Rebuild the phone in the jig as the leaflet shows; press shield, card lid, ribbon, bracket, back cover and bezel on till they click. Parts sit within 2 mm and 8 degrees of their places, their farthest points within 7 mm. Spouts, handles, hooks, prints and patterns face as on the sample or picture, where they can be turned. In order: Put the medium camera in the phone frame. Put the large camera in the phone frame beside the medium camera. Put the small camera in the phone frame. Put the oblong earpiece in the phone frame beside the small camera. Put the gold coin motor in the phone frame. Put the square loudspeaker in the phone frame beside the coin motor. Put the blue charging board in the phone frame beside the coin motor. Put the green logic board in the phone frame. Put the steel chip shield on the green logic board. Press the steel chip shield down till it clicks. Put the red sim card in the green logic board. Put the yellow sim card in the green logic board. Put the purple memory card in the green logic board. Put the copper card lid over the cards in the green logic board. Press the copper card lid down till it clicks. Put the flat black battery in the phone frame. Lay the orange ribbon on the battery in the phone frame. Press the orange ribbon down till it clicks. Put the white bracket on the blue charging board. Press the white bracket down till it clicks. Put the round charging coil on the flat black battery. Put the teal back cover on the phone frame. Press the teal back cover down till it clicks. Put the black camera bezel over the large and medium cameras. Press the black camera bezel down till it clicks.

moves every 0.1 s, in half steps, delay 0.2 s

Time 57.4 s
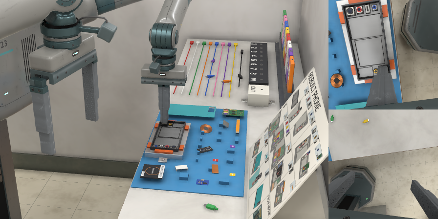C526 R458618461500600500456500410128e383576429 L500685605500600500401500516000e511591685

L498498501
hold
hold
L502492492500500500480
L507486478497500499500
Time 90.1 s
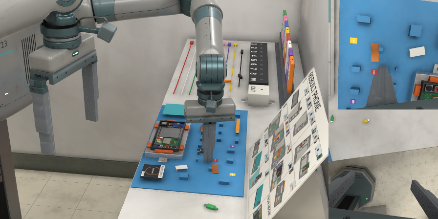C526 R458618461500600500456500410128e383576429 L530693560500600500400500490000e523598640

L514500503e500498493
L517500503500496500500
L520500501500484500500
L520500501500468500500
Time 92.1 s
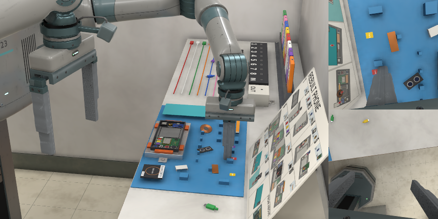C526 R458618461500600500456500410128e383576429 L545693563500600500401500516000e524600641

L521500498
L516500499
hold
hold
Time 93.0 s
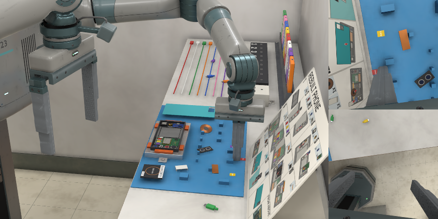C526 R458618461500600500456500410128e383576429 L550693562500600500401500517000e524601640

L506500501
hold
hold
L498500501
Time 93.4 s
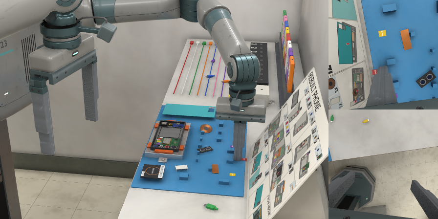C526 R458618461500600500456500410128e383576429 L551693562500600500401500517000e524602639

L497498502
L496494501
L496488501
L498480501502494499500
L501474502502484499500
L501470502506462498500e498480479
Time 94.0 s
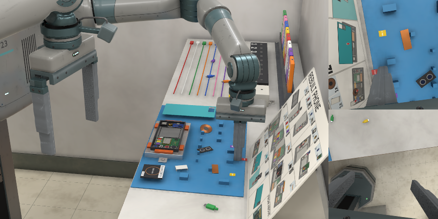C526 R458618461500600500456500410128e383576429 L551692562500600500401500517000e524601639

L503470501509440499520e497476471
L504476499512422500500e497478459
L507484500513410501500e497490456
L507492500512404504500e500502452
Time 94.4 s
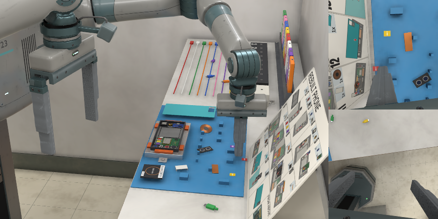C526 R458618461500600500456500410128e383576429 L552688562500600504401500490020e523597636

L507496500513402506500e497506456
L507498500512402507500
L506498501511402509500
L507498500509402511500e497512471
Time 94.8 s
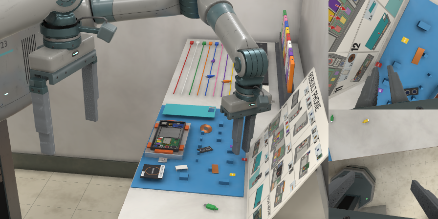C526 R458618461500600500456500410128e383576429 L553687562494599509415500447020e523597630

L506498501508404512500
L507500500507412510500
L506502501504424509500
L504508502502446506500
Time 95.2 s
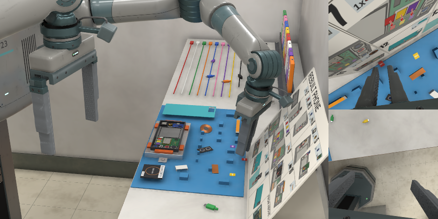C526 R458618461500600500456500410128e383576429 L554687561484598509454500411020e523599627

L502514503501468504500
L499516503
L499514503500494500500
hold
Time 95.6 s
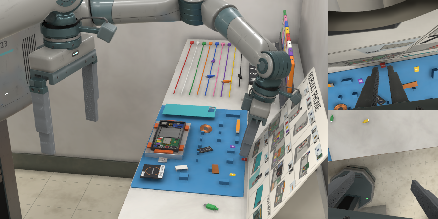C526 R458618461500600500456500410128e383576429 L555689561478597504482500402020e523601627

L498502501
hold
hold
L498504501
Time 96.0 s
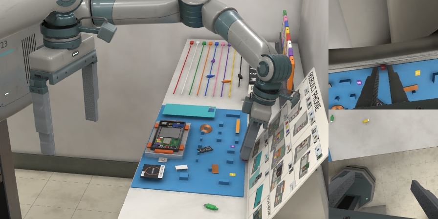C526 R458618461500600500456500410128e383576429 L555690561478597504484501401020e523602627

L498508501
L498512501
L498512501498500501500
L497510502
L497508502
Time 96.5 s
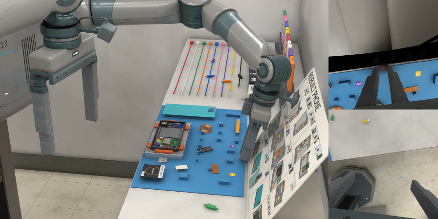C526 R458618461500600500456500410128e383576429 L555692561478597504484501401020e523603627

hold
hold
L498500501500500500490
hold
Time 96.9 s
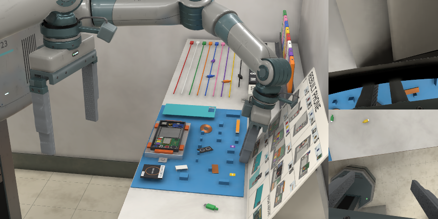C526 R458618461500600500456500410128e383576429 L555693561478597504484500401020e524604627

hold
hold
hold
hold
L489494505
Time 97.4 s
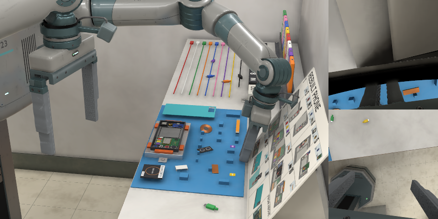C526 R458618461500600500456500410128e383576429 L555693561477597504484500401012e524604627

L475484509e500482514
L444468520e498460544
L414450533
L384444545
L367448552
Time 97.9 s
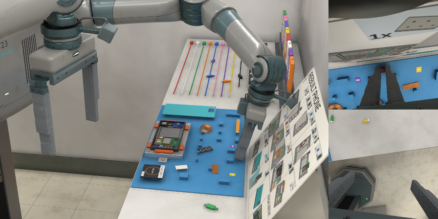C526 R458618461500600500456500410128e383576429 L548689563478597504484500401012e523599633

L356462554e488452587
L353478556
L350488556
L351494557
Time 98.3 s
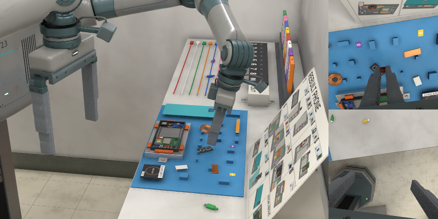C526 R458618461500600500456500410128e383576429 L527683571479598503484500401012e522590648

L358496553e489484548
L368498551e490486543
L395498540e492490524
L427500527
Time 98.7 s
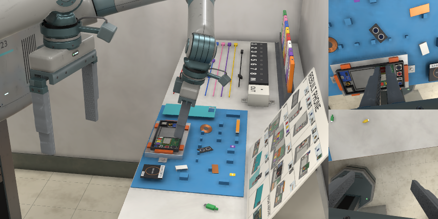C526 R458618461500600500456500410128e383576429 L505682579479598504484500401012e520587657

L458506516
L481512508
L493514504
L497512502
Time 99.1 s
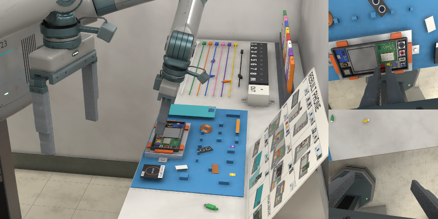C526 R458618461500600500456500410128e383576429 L496683583478598504484500401012e519586659

hold
hold
L498500501
hold
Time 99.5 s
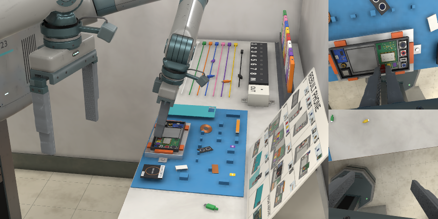C526 R458618461500600500456500410128e383576429 L496685583478597504484500401012e519588659

hold
L500504500
L500508500
L500510500
L499508503
hold
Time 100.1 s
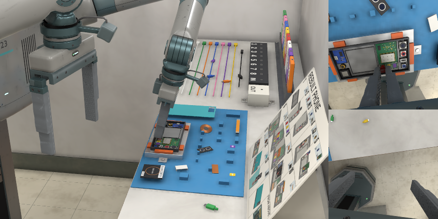C526 R458618461500600500456500410128e383576429 L496686583478597504484500401012e520588659

hold
L498500501
hold
hold
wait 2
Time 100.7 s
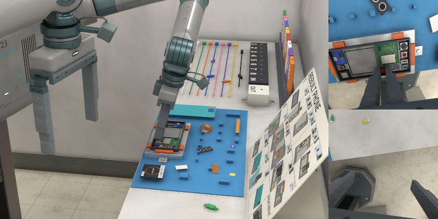C526 R458618461500600500456500410128e383576429 L496687583478597504484500401012e520589659

hold
L498498501
hold
hold
hold
L500498500
hold
hold
L498498501
hold
hold
hold
L497498502
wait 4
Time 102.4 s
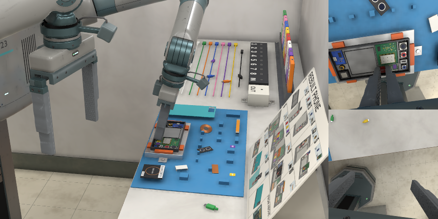C526 R458618461500600500456500410128e383576429 L496687583478597504484500401012e520589658

hold
hold
hold
hold
L501498502
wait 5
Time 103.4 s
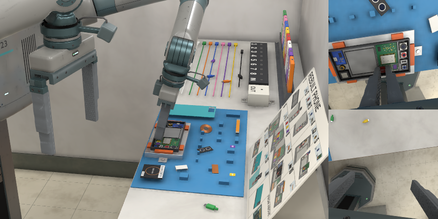C526 R458618461500600500456500410128e383576429 L496686583478597504484500401012e520589659

hold
hold
L497500502
hold
hold
L498498501
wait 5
L498498501500500500503
hold
L498496501
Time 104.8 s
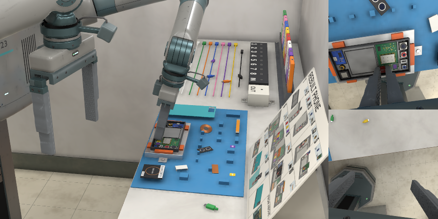C526 R458618461500600500456500410128e383576429 L496686583478597504484500401012e520589659

L498490501
L498486501500500500507
L498484501
L498488501
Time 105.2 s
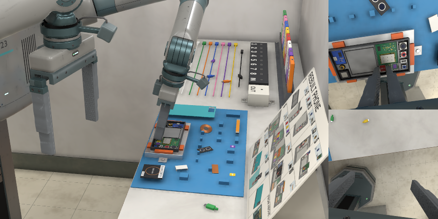C526 R458618461500600500456500410128e383576429 L496686583478597504484500401022e520588659

L498492501
hold
hold
hold
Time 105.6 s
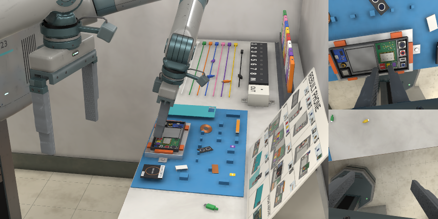C526 R458618461500600500456500410128e383576429 L496684583478597504484500401022e519588659

L507492496499500498500
L516488485
L544484461498500494500
L569486438498500489500e508490442
L591490416497500485500e509490420
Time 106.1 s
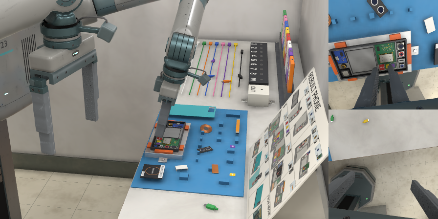C526 R458618461500600500456500410128e383576429 L498683580479598503484500401022e520587657

L605494405498500482500e510494410
L612496397498500482500e509502401
L615500395497500481500e507508397
L617506394497500481500e505518399
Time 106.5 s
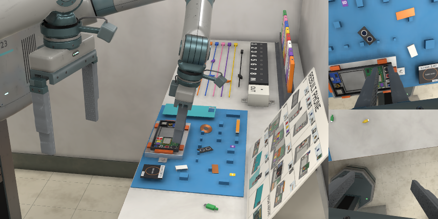C526 R458618461500600500456500410128e383576429 L514682566486599503484501401022e521586645

L615512398495500482500e502522398
L603524409496500483500
L588532423497500485500
L560538449497500488500
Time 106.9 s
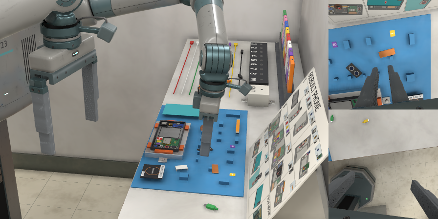C526 R458618461500600500456500410128e383576429 L532683550495600501484501401022e522588629

L535536470
L516530487
L505520497
L501510502
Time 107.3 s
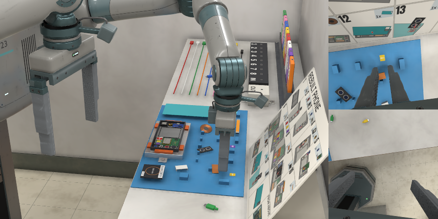C526 R458618461500600500456500410128e383576429 L539689543499600501484500401022e522593621

hold
hold
hold
L499504503500500500478
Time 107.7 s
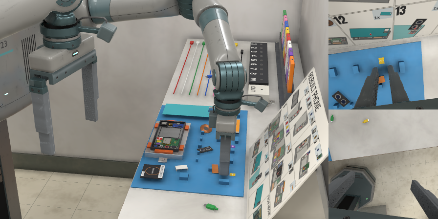C526 R458618461500600500456500410128e383576429 L540691543500600500484500401022e522594621

L498508504
L498512504
L499512503
L499508503
L501506502
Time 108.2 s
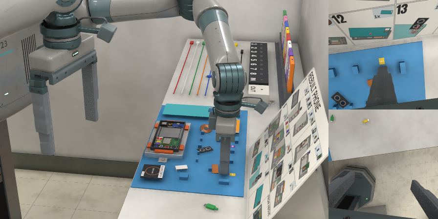C526 R458618461500600500456500410128e383576429 L540692543500600500484500401000e522595621

L503502501
L507502500
L513502498
L521502498
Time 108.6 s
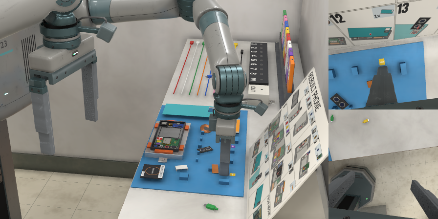C526 R457618461500600500456500410128e383576429 L540693543500600500484500401000e522596621

L528502498
L528502498
L528502498e498508479
L523502499e498506482
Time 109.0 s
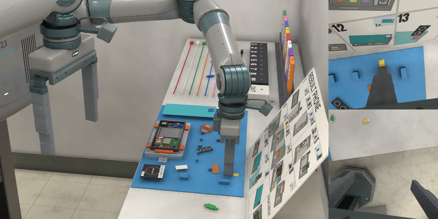C526 R458618461500600500456500410128e383576429 L544693542500600500484500401000e522597620

L523502499e498508487
L513502498
hold
hold
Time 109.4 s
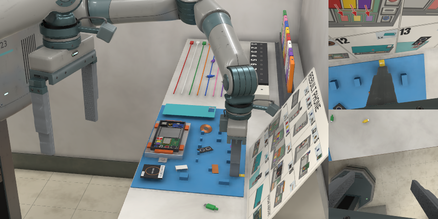C526 R458618461500600500456500410128e383576429 L547693542500600500484500401000e522597618

L498500504
L495498503
L495494503
L496490505
L502486503501500509500
L510484501502500518500
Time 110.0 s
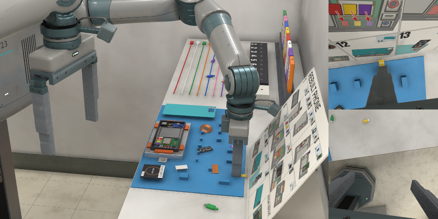C526 R458618461500600500456500410128e383576429 L547693542500600500484500401000e522597618

L521486498505500530500
L527488497505500537520
L521490498505500533500
L511494498
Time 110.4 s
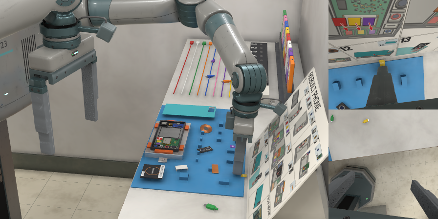C526 R458618461500600500456500410128e383576429 L549691542490599502484501401000e521602613

hold
L499498503
hold
L499500503500500500500
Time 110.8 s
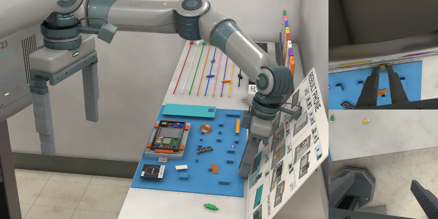C526 R458618461500600500456500410128e383576429 L551690541478597504484500401020e520606608

hold
hold
hold
L498498504
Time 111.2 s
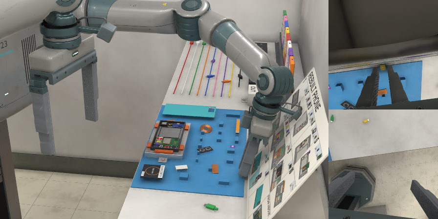C526 R458618461500600500456500410128e383576429 L552690541478597504484500401020e520606608

hold
L498502504
L498506504
L498510504
L499512503
L498510501
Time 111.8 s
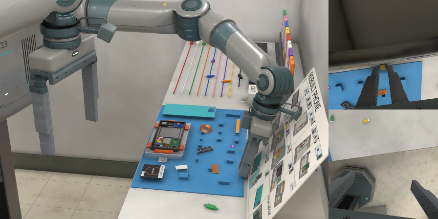C526 R458618461500600500456500410128e383576429 L551691541478597504484500401020e520606608

L498506501
hold
hold
L498500504500500500490
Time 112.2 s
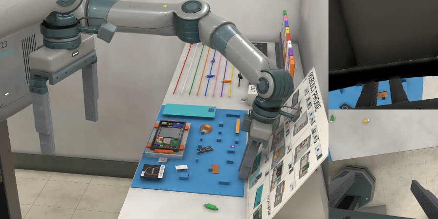C526 R458618461500600500456500410128e383576429 L551693541478597504484500401020e520607608

hold
hold
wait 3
L489492509
L476482518e506480520
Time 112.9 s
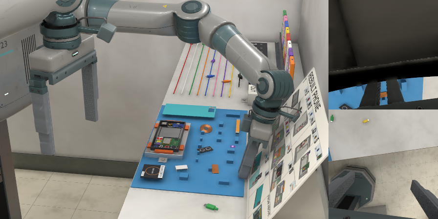C526 R458618461500600500456500410128e383576429 L551693541478597504484500401012e520607608

L446464538e512456562
L416448558e516440593
L390444577e513432618
L375448587e508438624
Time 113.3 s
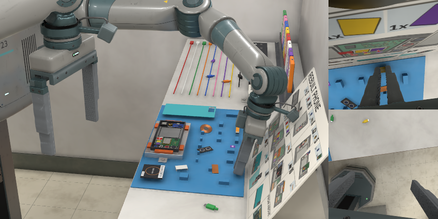C526 R458618461500600500456500410128e383576429 L545689545478598504484500401012e522601616

L367462592e502448619
L364478595e497462612
L362490596e494474604
L362494593e492478596
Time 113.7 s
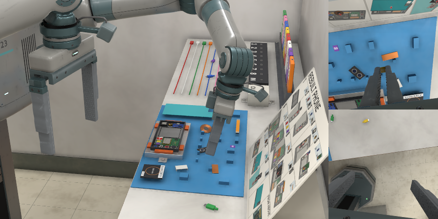C526 R458618461500600500456500410128e383576429 L526683559479598504484500401012e523592636

L365496594e490482586
L371498587e489486574
L396498571e490488557
L424500552
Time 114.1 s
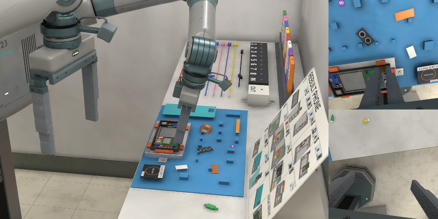C526 R458618461500600500456500410128e383576429 L505682573479598504484500401012e521588651

L456506531
L478512514
L492514505
L497512502
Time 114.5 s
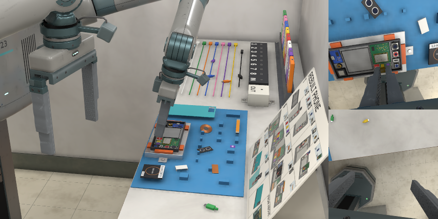C526 R458618461500600500456500410128e383576429 L496683579478598504484500401012e520587656

L498508501
hold
hold
hold
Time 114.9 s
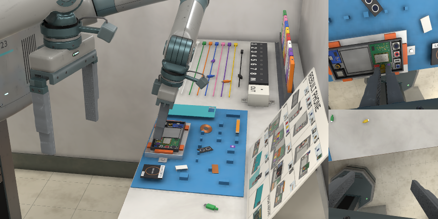C526 R458618461500600500456500410128e383576429 L495685579478597504484500401012e520588655

hold
L498504501
L498508501
L498510501
L499508503
hold
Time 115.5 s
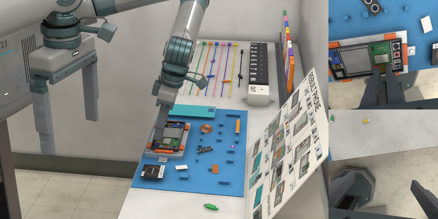C526 R458618461500600500456500410128e383576429 L495686579478597504484500401012e520589655

L499502503
hold
hold
hold
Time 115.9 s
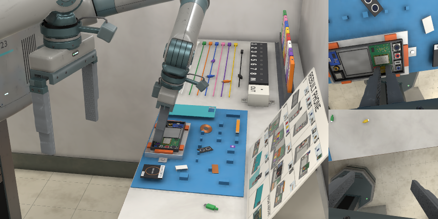C526 R458618461500600500456500410128e383576429 L495687579478597504484500401012e521589655

hold
hold
L498498501
hold
hold
L497498499
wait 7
L499500503
hold
hold
hold
L498498501500500500503
hold
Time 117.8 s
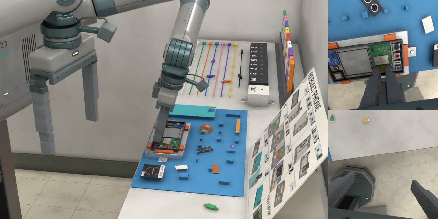C526 R458618461500600500456500410128e383576429 L495687579478597504484500401012e521590655

L498496501
L498492501
L499488503500500500507
L499484503
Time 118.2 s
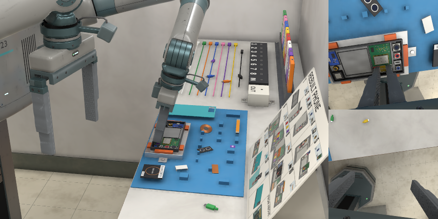C526 R458618461500600500456500410128e383576429 L495686579478597504484500401015e521589655

L498484501
hold
L498494501
hold
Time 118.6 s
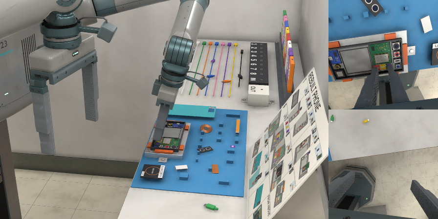C526 R458618461500600500456500410128e383576429 L495684579478597504484500401022e520588655

hold
L508492502499500498500
L526488502499500496500
L562486503499500491500
L598488503498500487500
L629492504496500483500e497494509
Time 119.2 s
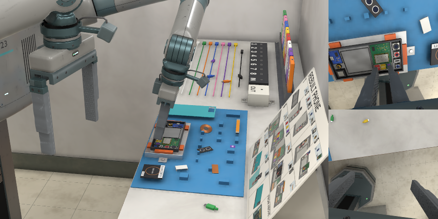C526 R458618461500600500456500410128e383576429 L497683579479598504484500401022e520588656

L648496503497500481500
L658498504497502478500
L659502505496502476500
L645512505497500478500
